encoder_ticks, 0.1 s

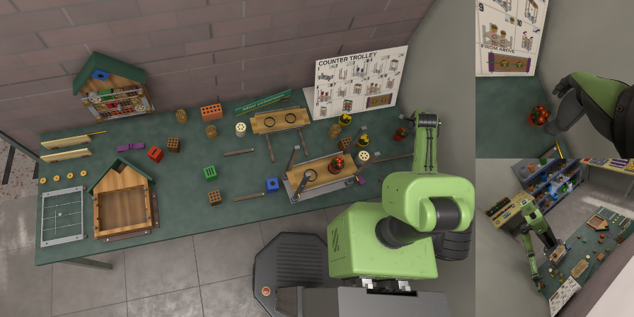R joints 30 20 64 -62 27, 630 -386 127, 0 -3 -100, 85 -53 1, 70, tips 15 4 124, 23 89 126, 6 89 126, -10 40 66. Torso joints 802. Base. Camera -89 326 1381, 38 3 -92, 6 -100 -1
2387,2276,2779,1347,2352,70,15,4,124,23,89,126,6,89,126,-10,40,66,802,0,0,2048

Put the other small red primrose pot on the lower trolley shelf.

2390,2274,2765,1359,2350,70,15,4,124,23,89,126,6,89,126,-10,40,66,802,0,0,2048
